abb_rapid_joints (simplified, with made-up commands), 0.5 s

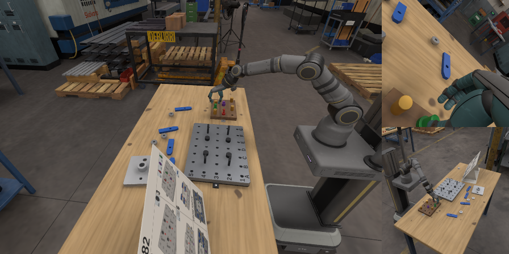R joints 8 41 -24 74 39 35 -36, 617 -200 81, 0 0 -100, 98 -19 0, 27, tips 13 20 104, 18 59 106, 3 59 105. Torso joints 506. Base. Camera 656 762 633, 9 -79 -61, -99 -10 -1
MoveAbsJ [7.8,41.2,-23.6,74.0,39.1,35.3,-35.8], v10, fine, tool0;
g_MoveTo 27.2;
Set_thumb [12.7,19.6,104.5];
Set_index [17.8,59.5,105.7];
Set_middle [3.3,59.2,105.2];
Set_torso [506.5];
Set_base [0.0,0.0,0.0];

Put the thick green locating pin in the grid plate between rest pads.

MoveAbsJ [10.4,43.9,-21.0,75.5,42.1,31.1,-40.3], v80, fine, tool0;
Set_thumb [12.9,19.6,104.8];
Set_middle [3.3,59.1,105.3];
Set_base [0.2,0.2,0.0];
